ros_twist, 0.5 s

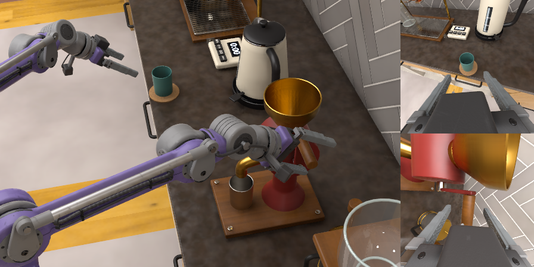R 555 -463 276, 67 -45 -59, 43 -42 80, 80. L 699 181 157, 64 -30 -71, -43 -90 0, 80. Camera -265 -761 1204, 57 41 -71, 55 -83 -4

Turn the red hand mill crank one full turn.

right_twist: {linear: {x: 0.000, y: 0.000, z: 0.000}, angular: {x: 0.00, y: 0.00, z: 0.00}}
right_gripper: {position: 0.019}
left_twist: {linear: {x: 0.000, y: 0.000, z: 0.000}, angular: {x: 0.00, y: 0.00, z: 0.00}}
left_gripper: {position: 0.080}
